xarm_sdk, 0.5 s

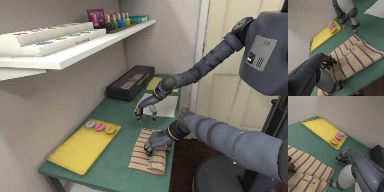R 574 19 530, 3 18 -98, 98 -18 0, 48, tips 15 15 124, 21 78 126, 4 78 125, -13 79 122, -28 81 110. L 513 166 480, 0 0 -100, -97 23 0, 54, tips 16 -19 124, 21 -94 126, 4 -82 126, -13 -83 122, -27 -85 109. Base. Camera 524 623 1021, 8 -86 -50, -100 -6 -6
right.set_servo_cartesian([574.2, 18.7, 530.2, -179.8, -10.3, 79.4])
right.set_gripper_position(428)
right.move_thumb(15.0, 14.8, 124.3)
right.move_index(20.7, 78.0, 125.7)
right.move_middle(3.7, 78.3, 124.9)
right.move_ring(-12.7, 78.8, 121.6)
right.move_little(-27.6, 81.0, 109.6)
left.set_servo_cartesian([513.4, 166.2, 479.8, -179.8, 0.0, -103.5])
left.set_gripper_position(475)
left.move_thumb(16.5, -19.2, 123.8)
left.move_index(20.8, -93.9, 126.4)
left.move_middle(3.9, -81.9, 125.6)
left.move_ring(-12.8, -83.3, 121.9)
left.move_little(-27.1, -84.9, 109.4)
base.move(0.0, 0.0, 0.0)

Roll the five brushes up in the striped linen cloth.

right.set_servo_cartesian([574.0, 18.8, 530.3, -179.8, -10.3, 79.4])
right.set_gripper_position(433)
right.move_thumb(15.1, 14.2, 123.8)
right.move_index(20.9, 78.1, 125.1)
right.move_middle(3.8, 77.7, 125.2)
right.move_ring(-12.5, 78.6, 121.8)
right.move_little(-27.5, 81.2, 109.5)
left.set_servo_cartesian([513.0, 166.3, 478.4, -179.8, 0.0, -103.5])
left.set_gripper_position(348)
left.move_thumb(15.7, -26.1, 123.1)
left.move_middle(4.0, -73.7, 124.7)
left.move_ring(-12.8, -83.1, 121.9)
left.move_little(-27.1, -84.5, 109.3)
